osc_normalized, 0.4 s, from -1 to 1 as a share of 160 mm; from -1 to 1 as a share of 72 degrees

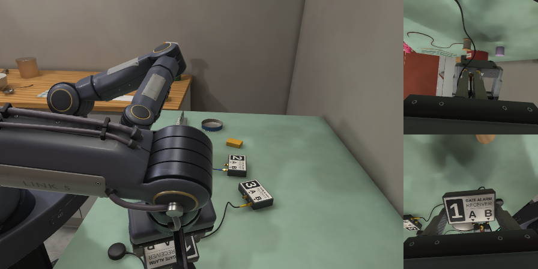R 525 -221 107, -21 35 -91, -87 -50 1, 84. L 489 -194 122, 45 -79 -41, 87 50 -1, 8. Camera 640 -515 467, -18 87 -46, 98 21 1

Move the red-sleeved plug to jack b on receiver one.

[0.000, 0.000, 0.000, 0.000, 0.000, 0.000, -0.32, -0.047, -0.033, 0.005, 0.000, 0.000, 0.000, 1.00]
